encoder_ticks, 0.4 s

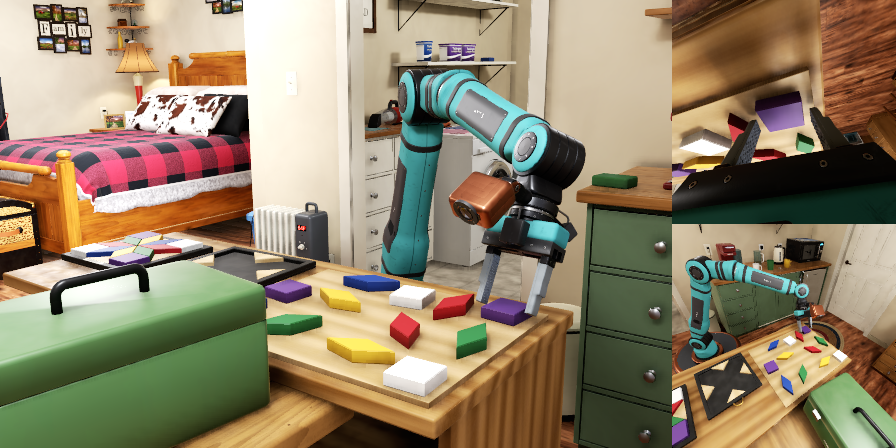R joints -60 17 85 -25 64 65, 541 672 921, 46 3 -89, -7 100 0, 70. Camera 1343 1218 1250, -64 -74 -22, -75 66 -2
1361,2239,3021,1760,2775,2788,70

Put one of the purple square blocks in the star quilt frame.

1361,2238,3022,1759,2770,2790,43
